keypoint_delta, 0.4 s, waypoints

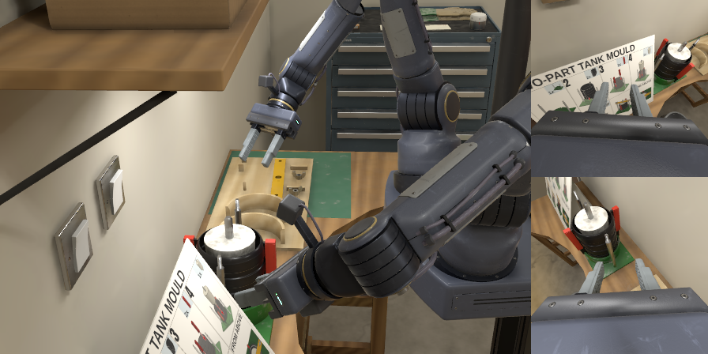R -43 616 1303, -45 62 -64, -82 0 58, 50. L -32 533 714, -63 57 52, 63 0 77, 34. Base. Camera 1662, -2 45 89, 100 3 0

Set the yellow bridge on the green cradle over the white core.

R503534652537505497524505475 L500500500
